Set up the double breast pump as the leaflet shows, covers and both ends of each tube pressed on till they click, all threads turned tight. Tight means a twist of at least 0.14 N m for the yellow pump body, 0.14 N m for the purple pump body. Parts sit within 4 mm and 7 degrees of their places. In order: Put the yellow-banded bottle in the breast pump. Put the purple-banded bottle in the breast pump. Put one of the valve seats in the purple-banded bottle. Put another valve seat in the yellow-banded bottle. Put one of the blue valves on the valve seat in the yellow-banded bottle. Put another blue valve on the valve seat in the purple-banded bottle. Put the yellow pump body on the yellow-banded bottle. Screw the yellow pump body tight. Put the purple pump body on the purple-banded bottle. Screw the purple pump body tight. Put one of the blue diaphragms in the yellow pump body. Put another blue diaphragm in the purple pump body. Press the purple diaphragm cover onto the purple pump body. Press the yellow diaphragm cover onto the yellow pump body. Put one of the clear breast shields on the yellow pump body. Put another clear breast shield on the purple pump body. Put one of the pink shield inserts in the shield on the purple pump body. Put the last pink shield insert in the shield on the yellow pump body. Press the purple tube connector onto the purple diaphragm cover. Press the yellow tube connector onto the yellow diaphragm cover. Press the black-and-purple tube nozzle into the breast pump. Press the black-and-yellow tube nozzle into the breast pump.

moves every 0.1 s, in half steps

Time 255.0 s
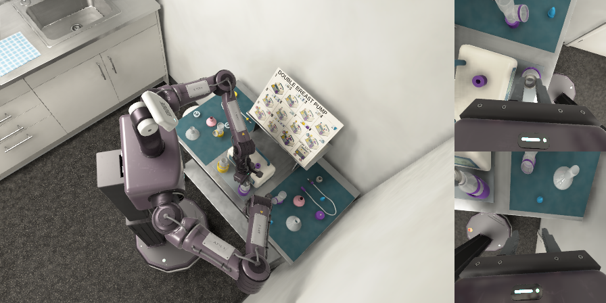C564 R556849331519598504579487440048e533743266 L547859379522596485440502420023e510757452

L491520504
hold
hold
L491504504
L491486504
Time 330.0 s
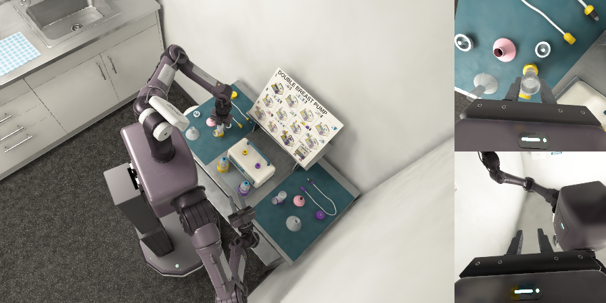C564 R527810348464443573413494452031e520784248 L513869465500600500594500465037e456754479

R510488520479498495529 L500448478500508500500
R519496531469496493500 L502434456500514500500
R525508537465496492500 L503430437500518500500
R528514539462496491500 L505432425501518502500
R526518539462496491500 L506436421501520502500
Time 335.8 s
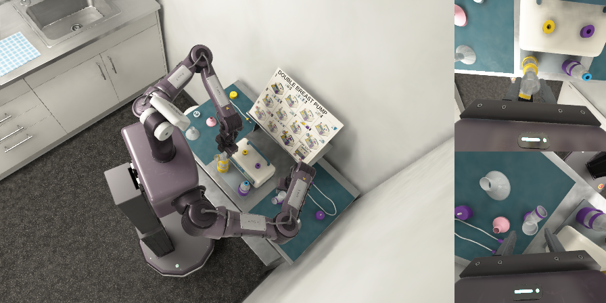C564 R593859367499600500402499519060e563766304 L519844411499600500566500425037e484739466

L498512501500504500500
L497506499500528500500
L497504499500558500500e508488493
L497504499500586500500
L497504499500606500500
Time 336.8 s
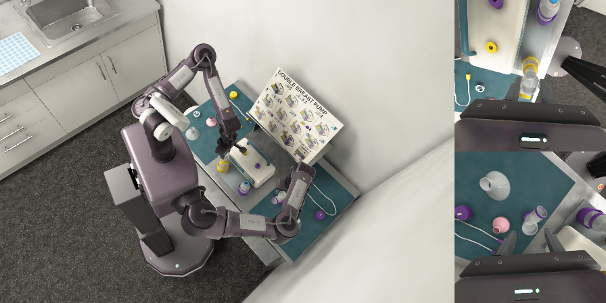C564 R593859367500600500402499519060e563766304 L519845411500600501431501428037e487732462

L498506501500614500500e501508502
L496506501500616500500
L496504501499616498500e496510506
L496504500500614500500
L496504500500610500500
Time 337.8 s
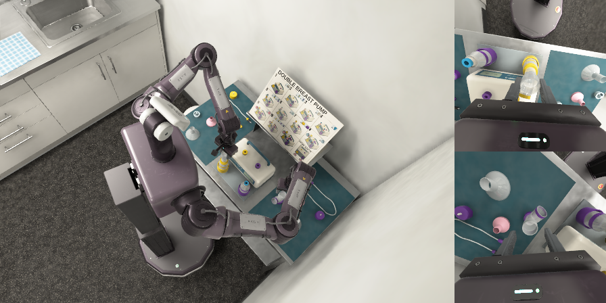C564 R593859367499600500402499519060e563766304 L518846411501600500428501570037e488729460

L496504501500502500500
hold
hold
L498502501
L498500501500500500513
hold
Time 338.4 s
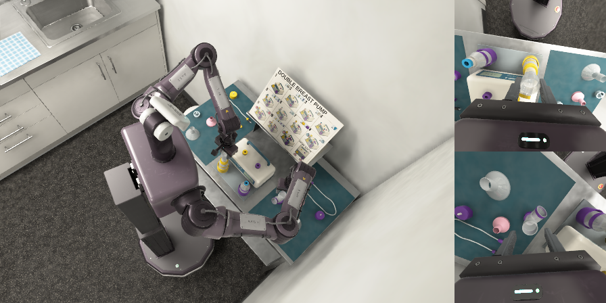C564 R593859367499600500402499519060e563766304 L518846411501600500429501570037e488729460

hold
L496500500
L496496500
L497488499
L497482499
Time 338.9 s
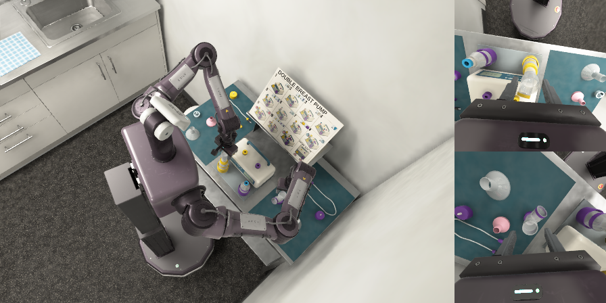C564 R593859367499600500402499519060e563766304 L518845411501600500429501571050e487728460

L498486501
L498494501500494500500
L497500499500470500500
L497500499500444500500
L498498501500418500500
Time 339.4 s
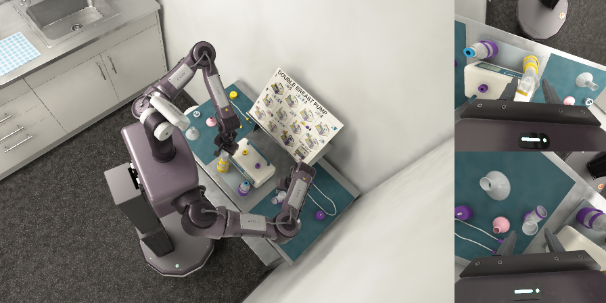C564 R593859367499600500402499519060e563766304 L518843411501600500415501553050e486729461

L497500499500400500500
L497500499500394500500
L498500501500394500500e497520508
L498500501502394499500
L499498498502394499500
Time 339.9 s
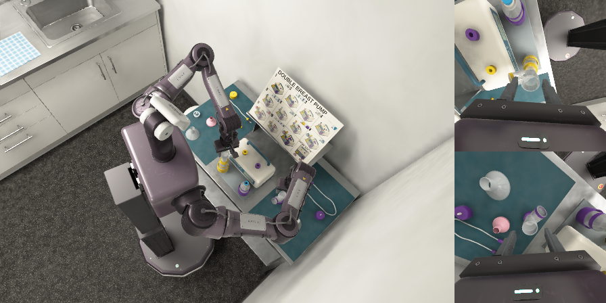C564 R593859367499600500402499519060e563767304 L519843411500600500406500467050e485735464

L497498499500392500500
L498498501500392500500
L496500501500392500500e496518506
L496500501500394500500
L497500499500394500500
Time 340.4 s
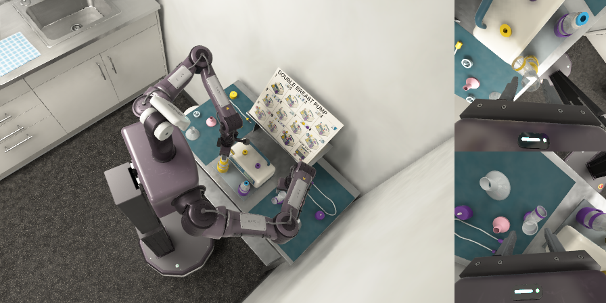C564 R593859367499600500402499519060e563766304 L519843411499600500490500400050e483741466

L497500499500392500500
L498498501500392500500
Re501500508 L498498501500394500500e495516504
L496500500502394499500
Re501498508 L497498499502394499500e502498499
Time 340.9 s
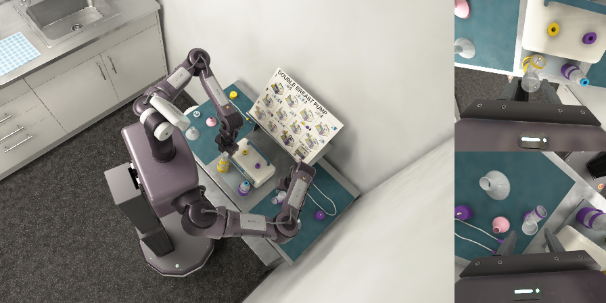C564 R593859368499600500402499519060e563766304 L518843411499600500580500440050e481747468

L497498499500392500500e500492500
L497500499500392500500
Re501500508 L497500499500392500500e498504501
L496500500500392500500e501492497
L497498499500394500500
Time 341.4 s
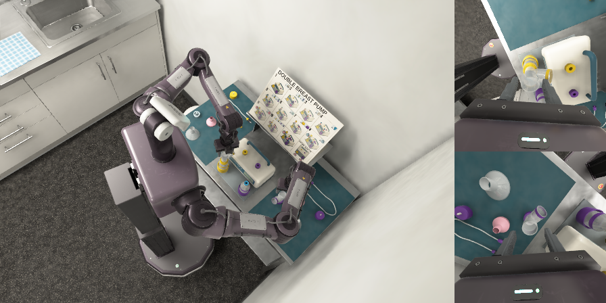C564 R593859367500600500402499519060e563766304 L518843411500600499592500538050e481746468

L497498499500394500500
Re499500509 L497498499500392500500e500498500
Re499500509 L496500500500392500500e504490499
L497500499500394500500
L497500497500400500500
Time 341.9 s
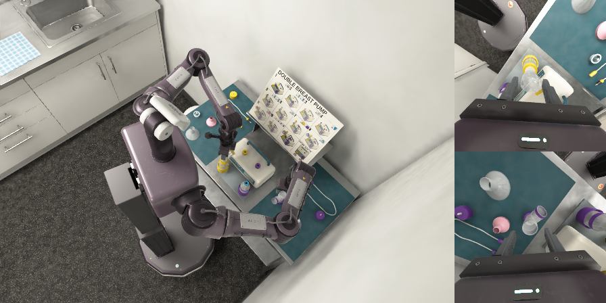C564 R593859367499600500402499519060e563766304 L518843411501600499515501599050e480748469

L497498499500428500500
L498498501500460500500e499500503
L498498501500482500500
L497498499500496500478
hold
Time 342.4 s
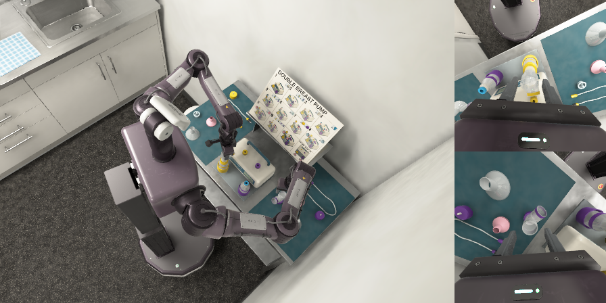C564 R593859367499600500402499519060e563766304 L518843411501600500477501597050e480749469

L497500499
hold
hold
hold
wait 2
L497502499
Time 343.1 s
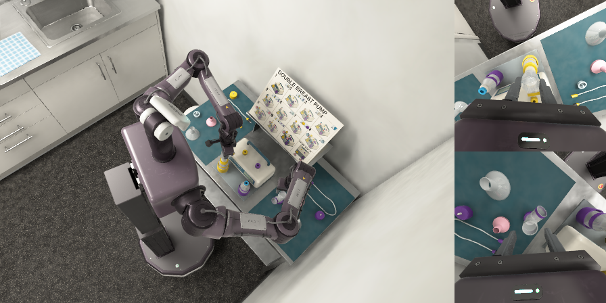C564 R593859367499600500402499519060e563766304 L518843411501600500478500598037e480749469

L497504499499504498500
L497506499499528498500
L497506499500558500500
L498506501500586500500
L498506501498604501500e505486496
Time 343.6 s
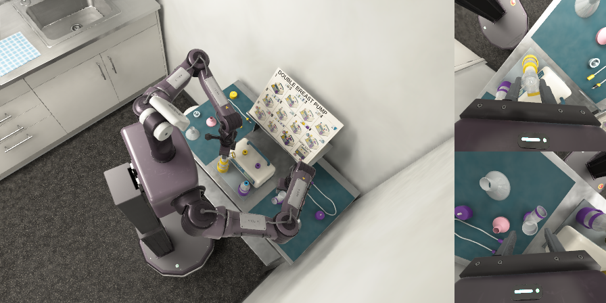C564 R593859367500600500402499519060e563766304 L518843411501600500518500598037e481748469

L498506501498612501500
L496508500500616500500e510480492
L496508500500616500500e510480492
R497498499 L496506501500614500500e508484493
L496506501500614500500
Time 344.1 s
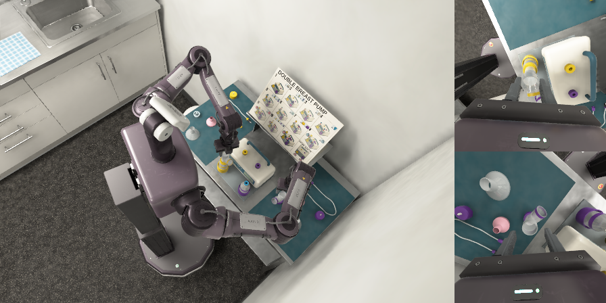C564 R593859367499600500402499519060e563766304 L519843411500600499598500520037e482742467

L496508501500616500500e514478486
L496508501500616500500
L496508501500616500500
L497506499502616499500
L497506499502614499500e516476481
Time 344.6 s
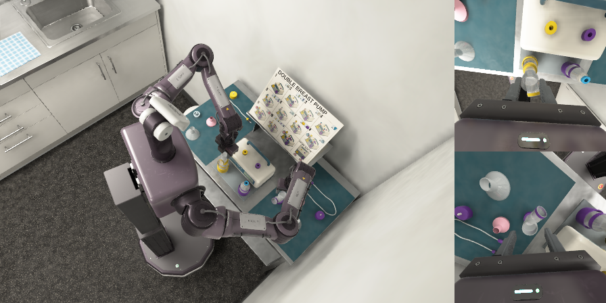C564 R593859367499600500402499519060e563766304 L519844411500600500562500422037e485736464

L496506501500614500500
L496506501500616500500
L496506500502616499500e507496495
L496508501502616499500
L496508501500614500500e504504499
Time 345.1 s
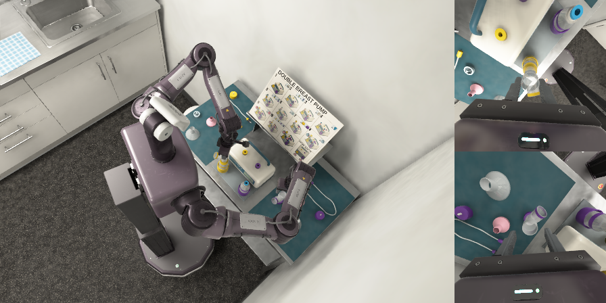C564 R593859367500600500402499519060e563766304 L519844411500600500459500409037e487731461

L496506501500614500500e505504496
L496508501502616499500e503504501
L496508501502616499500e503508501
L496506501499616498500e499510503
L496506501499616498500e500504500
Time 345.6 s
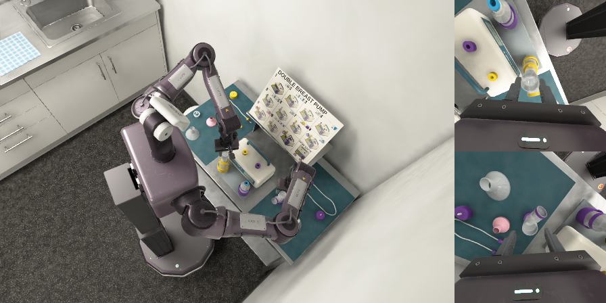C564 R593859367499600500402499519060e563766304 L518844411500600500401500483037e486731462

L498508501501616497500
L498506501502610499500
L498506501500588500500
L498506501499562498500
L496506501499534498500
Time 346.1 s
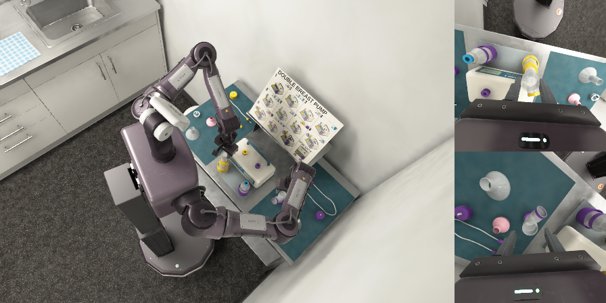C564 R593859367499600500402499519060e563766304 L518844411501600500427500568037e487727460

hold
hold
L497502499
L497500499500500500513
hold
hold
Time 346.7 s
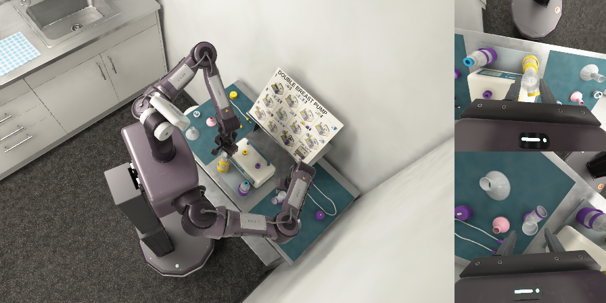C564 R593859367499600500402499519060e563766304 L518844411500600500428500569037e487727459

hold
hold
hold
hold
L498498501
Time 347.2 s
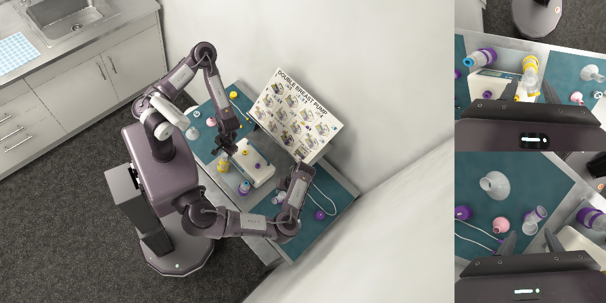C564 R593859367499600500402499519060e563766304 L518844411501600500428501569050e487727459

L498498501499496498500
L497498499499472498500
L497500499500442500500
L498500501500418500500
L498500501500404500500
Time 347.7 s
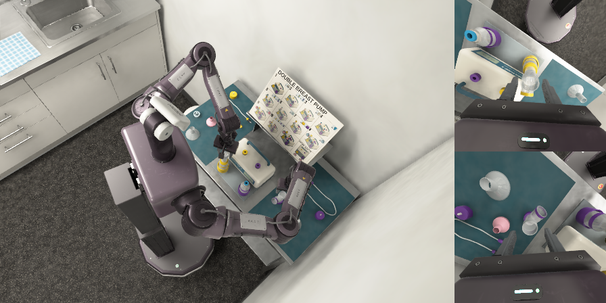C564 R593859367499600500402499519060e563766304 L518844411501600500407501536050e486730462

L498500501500398500500
L497498499500396500500
L497498499500396500500e497520508
L498500501500398500500
L500500500500398500500
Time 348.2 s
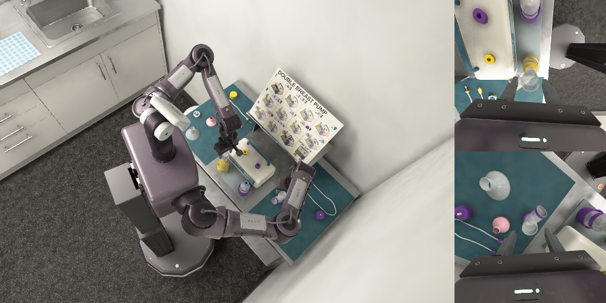C564 R593859367499600500402499519060e563766304 L518844411500600500419500442050e485737465

L498498501500396500500
L496500500500396500500
L497500499500396500500e499520503
L498498501500396500500
L498498501500396500500
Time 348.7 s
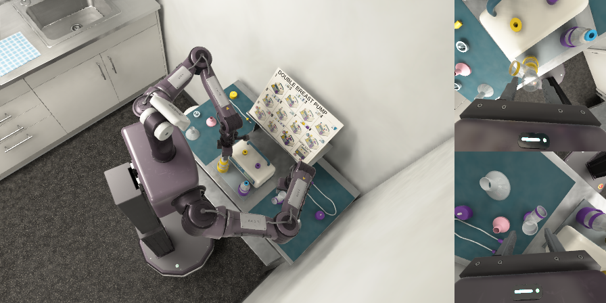C564 R593859367499600500402499519060e563766304 L519844411500600500515500401050e483743467

L497500499500398500500
L497500499500398500500e498516501
L497500499500396500500
L498498501500402500500
L496498501500430500500
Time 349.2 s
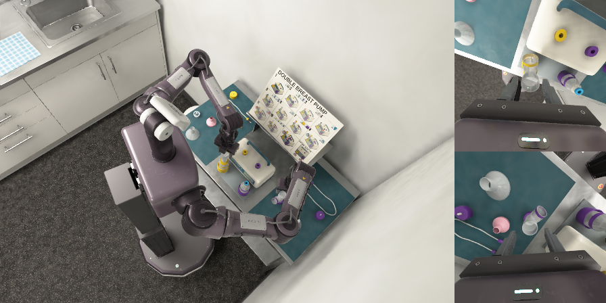C564 R593859367499600500402499519060e563766304 L519844411500600499589500454050e481748468

L496500500500460500500
L497500499500484500500
L497498499500496500478
L497498499
hold
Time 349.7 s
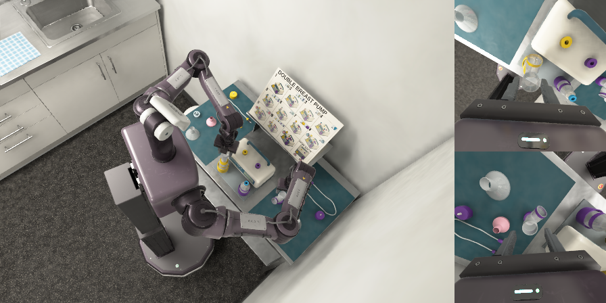C564 R593859367499600500402499519060e563766304 L518844411500600499594500465039e480749469

hold
hold
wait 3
R497516499 L497502499
R497534499 L497506499500504500500
R497538499499500498500 L497506499500528500500
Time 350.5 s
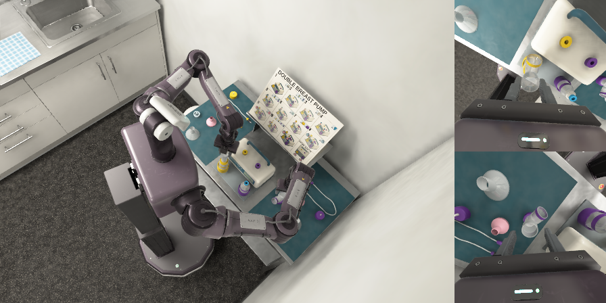C564 R593863367499600500402499519060e563767305 L518844411499600499593500464037e481749469

R499534498 L497508499500558500500e509490495
R497528499 L497510499500584500500e510484494
R497522499 L497512499499602498500e510486492
R498512501 L497514499499610498500
L496514500500612500500
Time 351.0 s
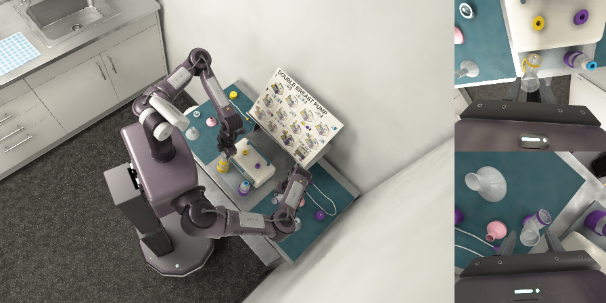C564 R593870367500600500402500519060e562771307 L519844411500600500539500408037e483744467

L496516500500612500500
R500498500 L496518501500612500500
L494520500500614500500e514484486
L494520500501614502500
L494520502501612502500
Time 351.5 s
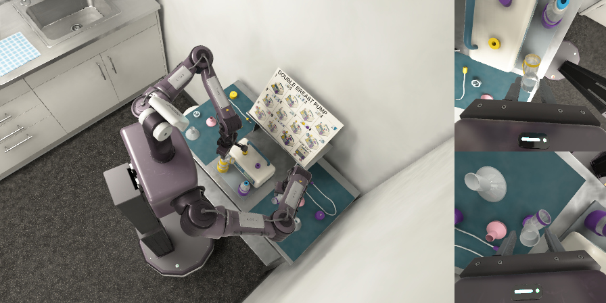C564 R593870367500600500402500519060e562771307 L519845411501600500449501414037e485738465

L494518502500614500500
L494518502500614500500
L494518502500612500500e513480484
L496518501500614500500e508496493
L496518501502610499500e506508498
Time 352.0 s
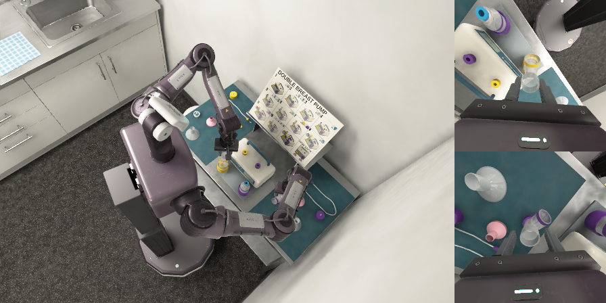C564 R593870367500600500402500519060e562771307 L519845411501600500401501513037e486733462

L496518501502588499500
L496518501500562500500
L496518501500536500500
hold
hold
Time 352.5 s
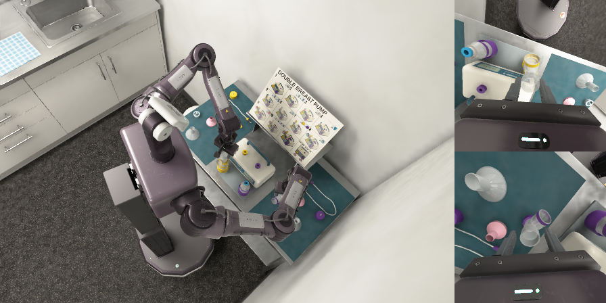C564 R593870367500600500402500519060e562771307 L518845411501600500418500557037e487731461

hold
hold
hold
R501500502
hold
hold
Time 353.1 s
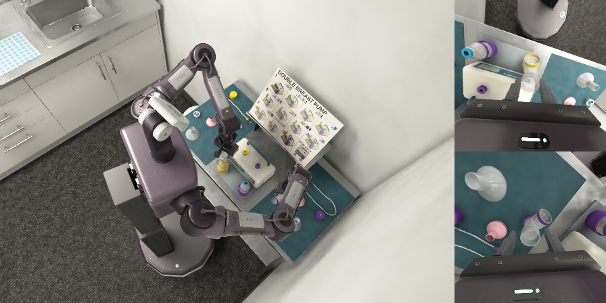C564 R593870367500600500402500519060e562771308 L518845411501600500419500558037e487731461

hold
L496520501499516498500
L496522501499530498500
L496522501498532501500
L496522501498526501500
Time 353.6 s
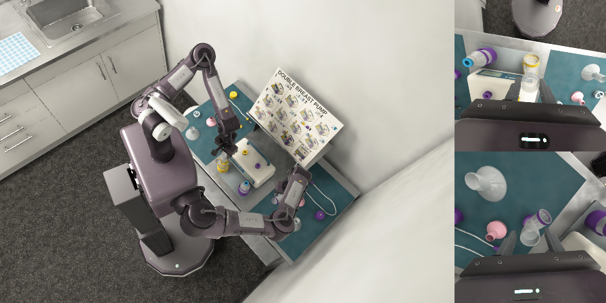C564 R593870367500600500402500519060e562771308 L518845411501600500430501571037e487730461

L496522501500516500500
L496520501500508500500
hold
hold
L496514501
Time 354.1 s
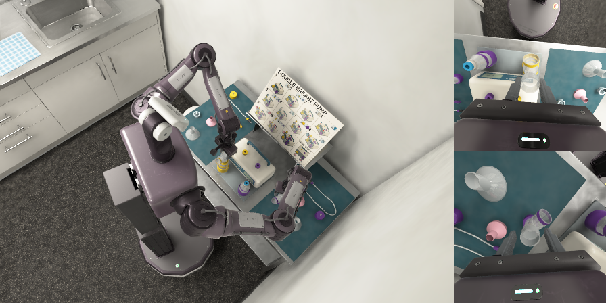C564 R593870367500600500402500519060e562771308 L518845411501600500433501574037e487730461

L496508501
L497504499
L497500499
hold
R497498499500500500468 L496500500500500500516
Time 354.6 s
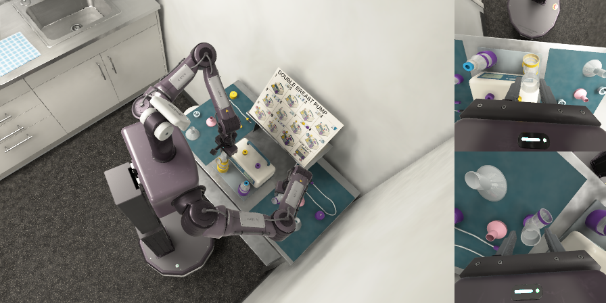C564 R593870368500600500402500519060e562771307 L518845411501600500433501575037e487730461

hold
R496498500
hold
hold
hold
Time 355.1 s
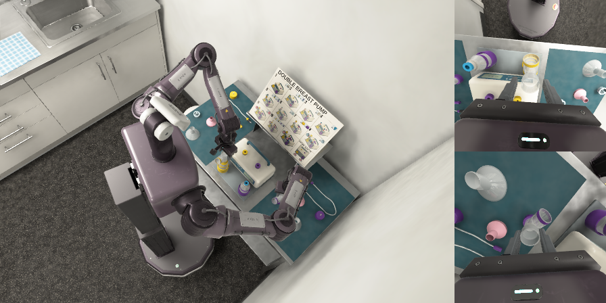C564 R593870368500600500402500519037e562771307 L518845411501600500433501575053e487730461

R497496499500498500500 L500496500
R496480500500486500500 L498472501500494500500
R492464501500468500500 L498448505500484500475
R486460501500448500500 L497446520500462500500
R477466502500434500500 L501458540500440500500
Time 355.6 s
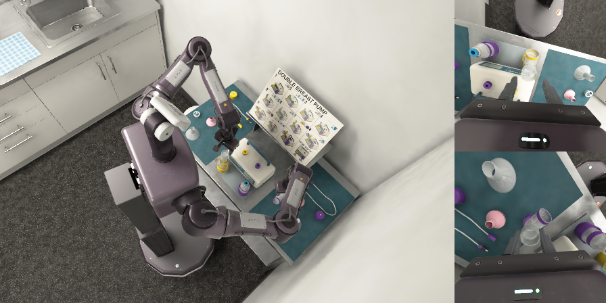C564 R591863368500600500401500488037e563767305 L519835414501600500419501558048e482725463

R476470505500428500500 L503482557498430501500
R475472508500426500500 L506506566497428499500e460512530
R475474508498426501500 L505518569500428500500
R474474506500426500500 L506522566500428500500
R472474505500426500500 L505528562500428500500
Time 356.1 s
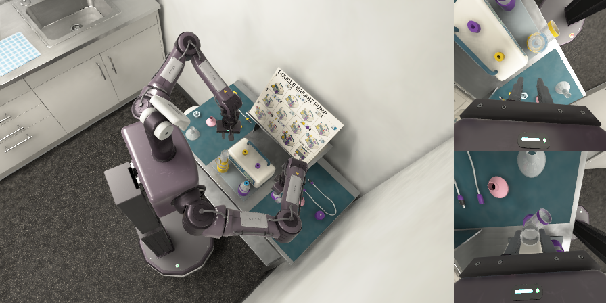C564 R585856370500600500433500426037e564760304 L521838432501600499400501492028e471729471

R472474505500426500500 L504530561500428500500e475542523
R472474505500426500500 L504530561500428500500e478546519
R472476505500426500500 L504532561500428500500e481542516
R472476505500426500500 L504534559500428500500e488532509
R472476506500426500500 L505534558502428499500e493526505
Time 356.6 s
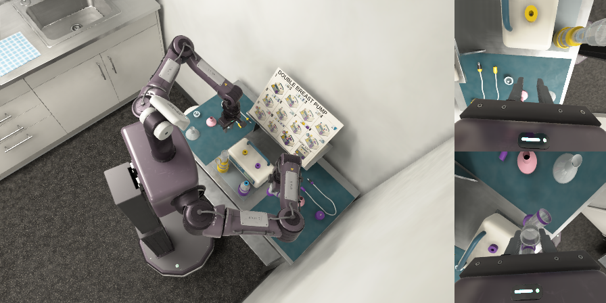C564 R577849372500600500499500400037e565754304 L522848450500600499429500430028e464739477

R472476505500426500500e502476512 L505534558502428499500
R472476505500426500500 L507534555500428500500
R472476505500426500500 L506538554500428500500
R471478503500426500500e499460515 L504540554500430500500
R472476505500426500500e499452520 L505542552500430500500
